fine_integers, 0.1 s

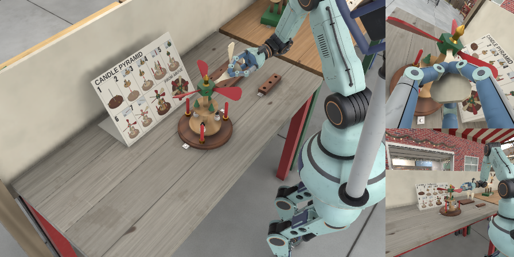R 401 -124 246, 59 79 -17, 81 -59 3, 0, tips 0 -8 145, 6 0 144, -7 5 147. Base. Camera 165 963 1149, 23 -63 -74, -94 -33 -1
40075,-12400,24563,-18113,-9455,-15550,0,0,-795,14534,615,27,14443,-749,537,14660,0,0,0

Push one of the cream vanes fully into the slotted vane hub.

40175,-12369,24473,-18130,-9105,-15471,2301,0,1203,13238,-1925,-1111,12445,2090,-1265,12272,0,-1,0
